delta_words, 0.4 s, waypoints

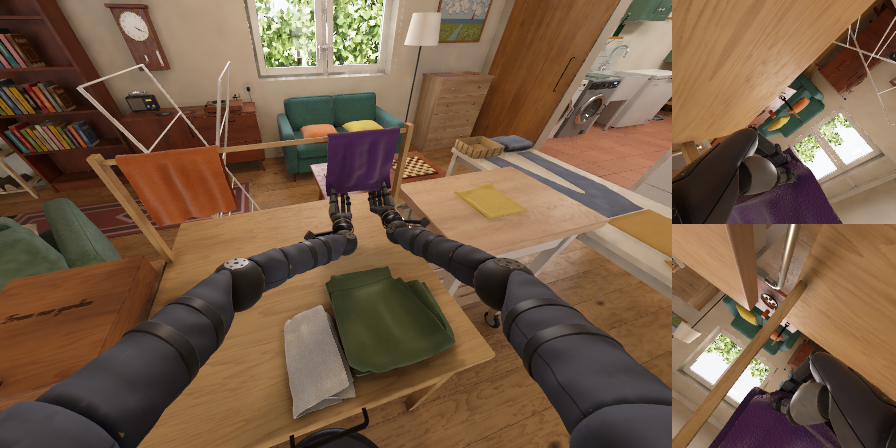R 171 440 712, -12 -58 80, -9 81 58, 0, tips 15 39 125, 21 51 126, 6 51 126, -12 47 122, -28 49 109. L -6 431 659, -6 -59 81, 4 -81 -59, 0, tips 18 -42 126, 23 -55 127, 8 -50 127, -13 -48 122, -28 -49 109. Base. Head 0 41. Camera 1438, 0 66 75, 100 0 0

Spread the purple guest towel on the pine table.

R right 12 up 11 near 37 cw 1 open 1t504539479i498478489m499489493r500501500l500500500 L right 6 up 5 near 35 ccw 1t503458478i496523489m496513493r500501499l500500500 B500500500
